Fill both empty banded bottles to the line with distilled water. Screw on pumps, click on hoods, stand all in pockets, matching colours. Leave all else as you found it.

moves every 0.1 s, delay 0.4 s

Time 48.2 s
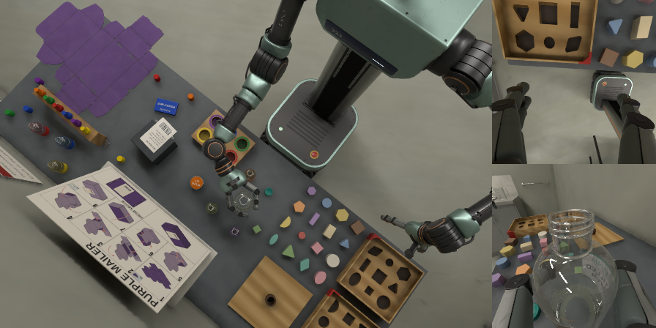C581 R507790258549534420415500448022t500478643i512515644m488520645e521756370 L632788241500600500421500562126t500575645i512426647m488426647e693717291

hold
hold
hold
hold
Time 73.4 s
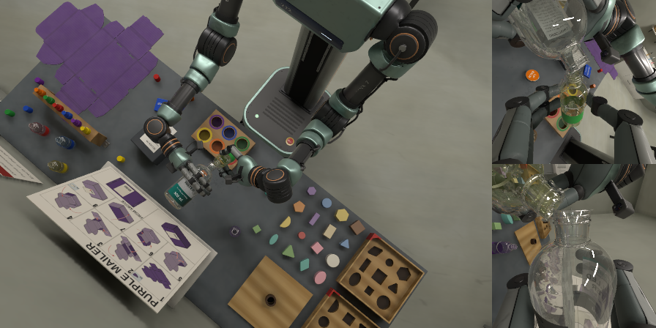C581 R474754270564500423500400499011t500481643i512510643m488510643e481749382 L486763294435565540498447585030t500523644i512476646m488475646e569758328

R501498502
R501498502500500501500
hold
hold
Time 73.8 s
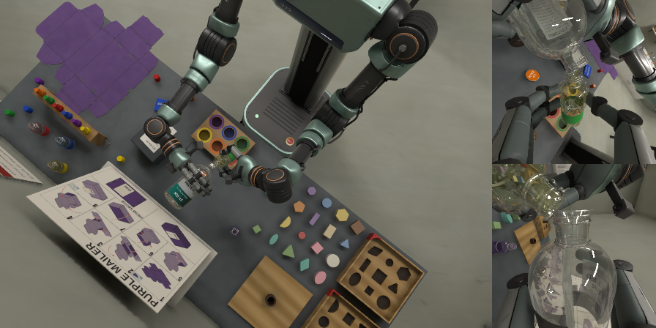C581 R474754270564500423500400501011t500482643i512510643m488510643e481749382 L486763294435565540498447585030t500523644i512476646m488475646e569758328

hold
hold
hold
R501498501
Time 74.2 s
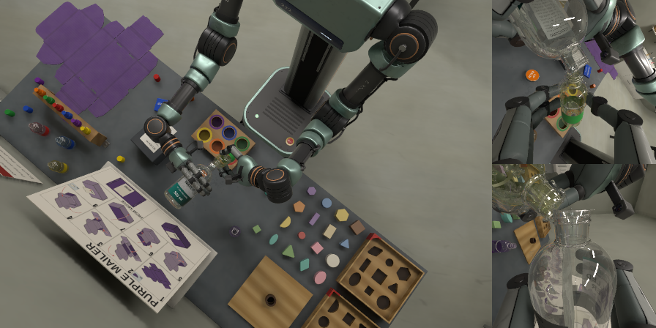C581 R474754270564500423501400501011t500481643i512510643m488510643e481749382 L486763294435565540498447585030t500523644i512476646m488475646e569758328

hold
hold
hold
hold
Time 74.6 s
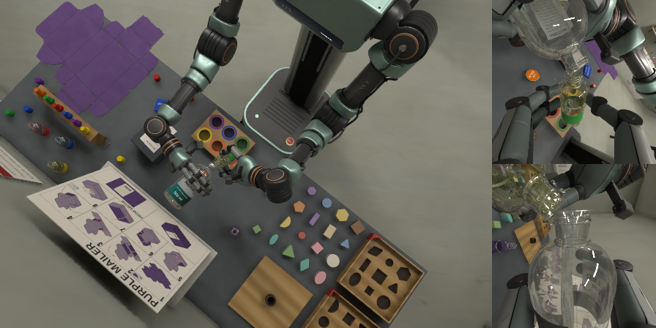C581 R474754270564500423501400501011t500482643i512510643m488510643e481749382 L486763294435565540498447585030t500523644i512476646m488475646e569758328

hold
hold
hold
hold
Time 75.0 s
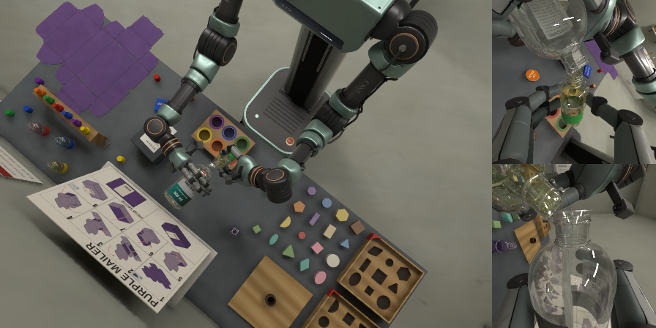C581 R474754270564500423501400501011t500481643i512510643m488510643e481749382 L486763294435565540498447585030t500523644i512476646m488475646e569758328

hold
hold
hold
hold
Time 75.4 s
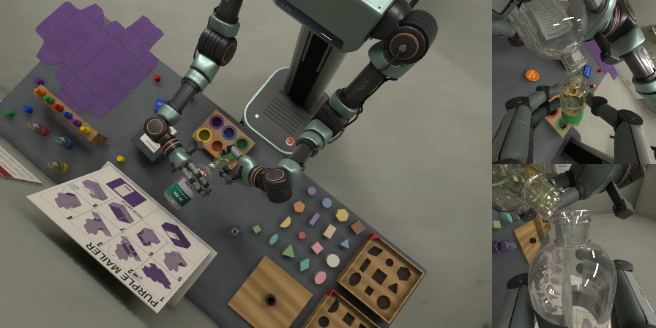C581 R474754270564500423501400501011t500481643i512510643m488510643e481749382 L486763294435565540498447585030t500523644i512476646m488475646e569758328

hold
hold
hold
hold
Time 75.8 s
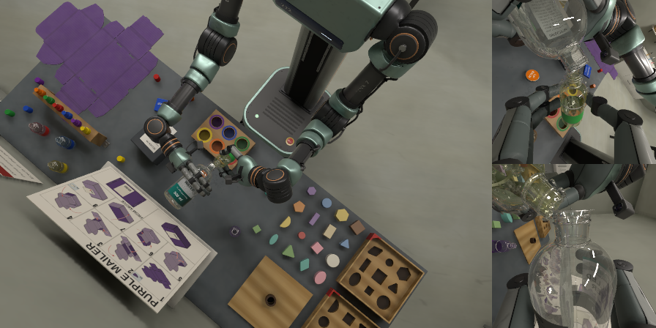C581 R474754270564500423501400501011t500481643i512510643m488510643e481749382 L486763294435565540498447585030t500523644i512476646m488475646e569758328

hold
hold
hold
hold
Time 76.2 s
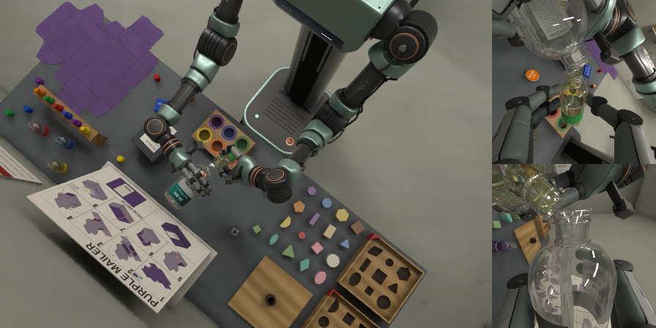C581 R474754270564500423501400501011t500482643i512510643m488510643e481749382 L486763294435565540498447585030t500523644i512476646m488475646e569758328

R501498502499500501500
hold
hold
hold
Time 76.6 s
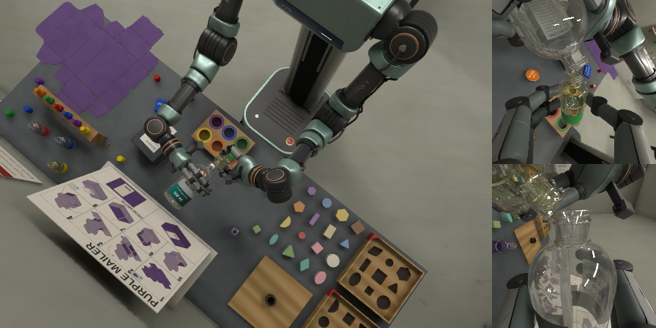C581 R474754270564500423501400501011t500482643i512510643m488510643e481749382 L486763294435565540498447585030t500523644i512476646m488475646e569758328

hold
hold
hold
R501498501
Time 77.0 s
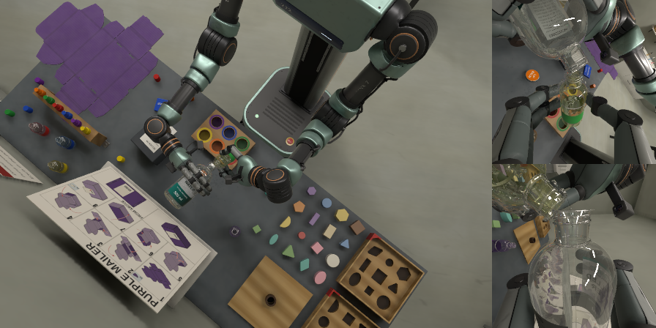C581 R474754270564500423501400501011t500482643i512510643m488510643e481749382 L486763294435565540498447585030t500523644i512476646m488475646e569758328

hold
R501498501500499501500
hold
hold
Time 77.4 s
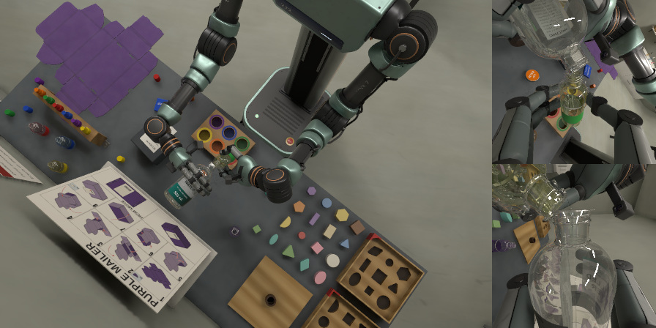C581 R474754270564500423501400501011t500482643i512510643m488510643e481749382 L486763294435565540498447585030t500523644i512476646m488475646e569758328

hold
hold
hold
hold
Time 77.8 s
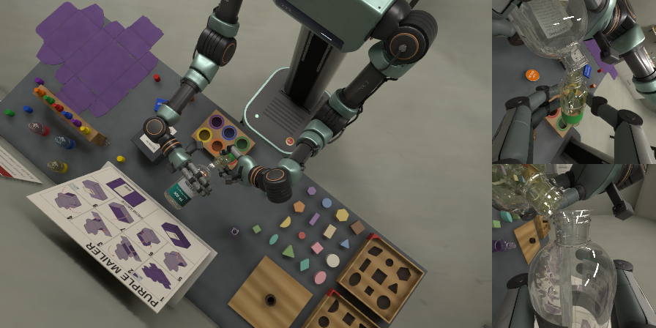C581 R474753270564500423501400501011t500482643i512510643m488510643e481748382 L486763294435565540498447585030t500523644i512476646m488475646e569758328

hold
R501498502
hold
hold
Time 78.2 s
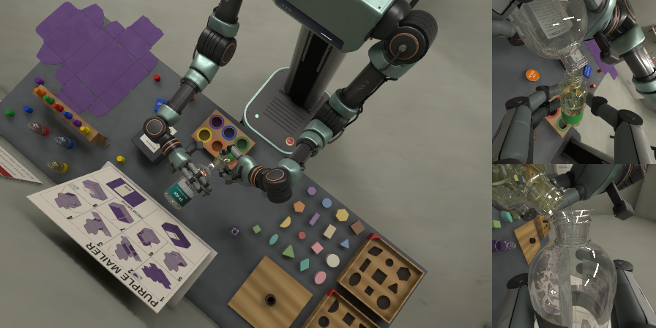C581 R474754270564500423501400501011t500482643i512510643m488510643e481748382 L486763294435565540498447585030t500523644i512476646m488475646e569758328

hold
hold
R501498501
hold
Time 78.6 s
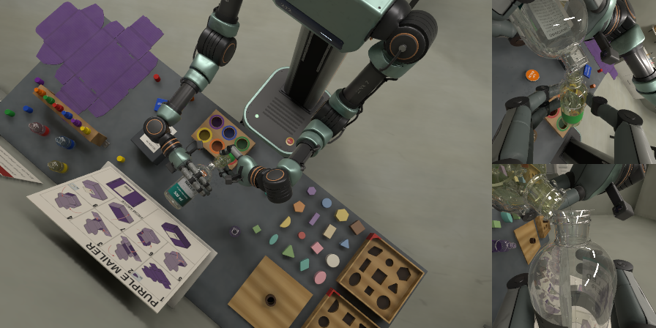C581 R474754270564500423501400501011t500482643i512510643m488510643e481748382 L486763294435565540498447585030t500523644i512476646m488475646e569758328

hold
hold
hold
hold
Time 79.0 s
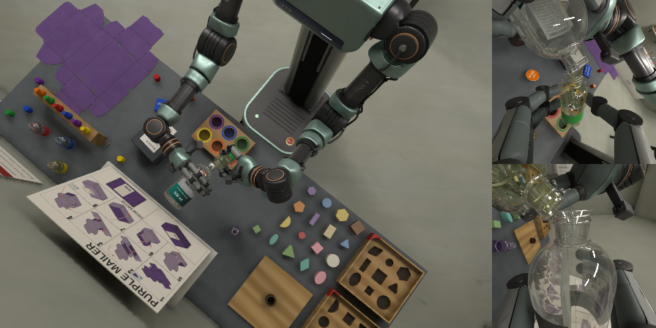C581 R474753270564500423502400501011t500482643i512510643m488510643e481748382 L486763294435565540498447585030t500523644i512476646m488475646e569758328

R501498502500501501500
hold
hold
R501498501
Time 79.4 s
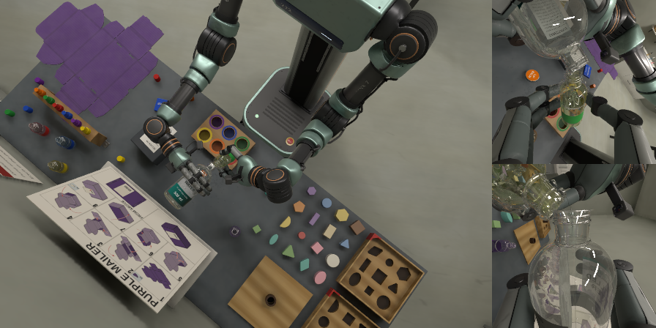C581 R474753270564500423502400501011t500482643i512510643m488510643e481748382 L486763294435565540498447585030t500523644i512476646m488475646e569758328

hold
hold
hold
hold
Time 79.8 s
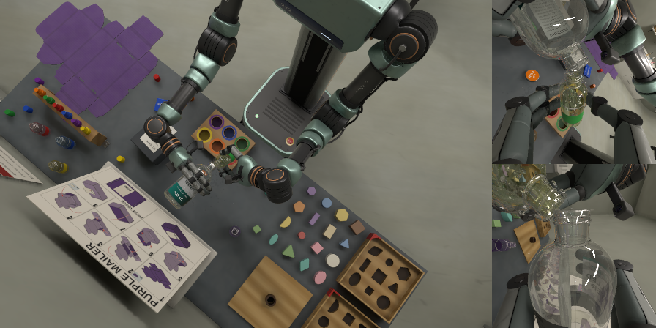C581 R474753270564500423502400501011t500482643i512510643m488510643e481749382 L486763294435565540498447585030t500523644i512476646m488475646e569758328

hold
R501498501499500501500
hold
hold
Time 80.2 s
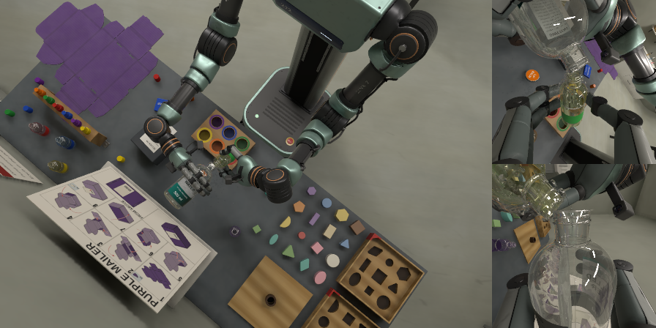C581 R474753270564500423502400501011t500482643i512510643m488510643e481749382 L486763294435565540498447585030t500523644i512476646m488475646e569758328

hold
R502498502
hold
hold
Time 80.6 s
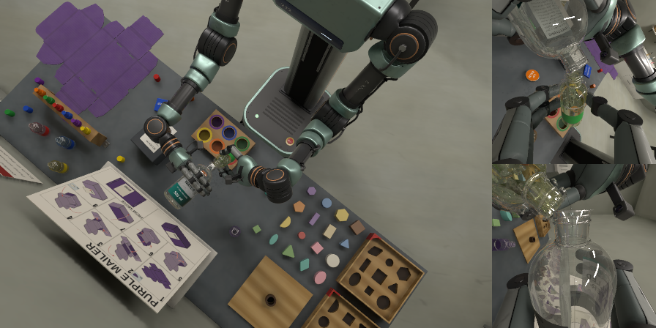C581 R474753270564500423502400502011t500482643i512510643m488510643e481749382 L486763294435565540498447585030t500523644i512476646m488475646e569758328

hold
hold
hold
R500498501
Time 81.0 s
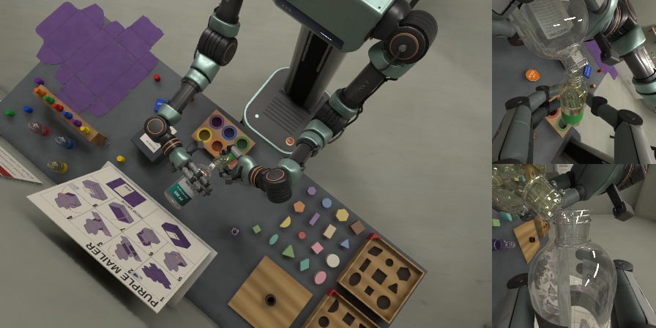C581 R474753270564500423502400502011t500482643i512510643m488510643e481749382 L486763294435565540498447585030t500523644i512476646m488475646e569758328

hold
R500499501501500500500
R501500502502500498500
R501501502503500497500
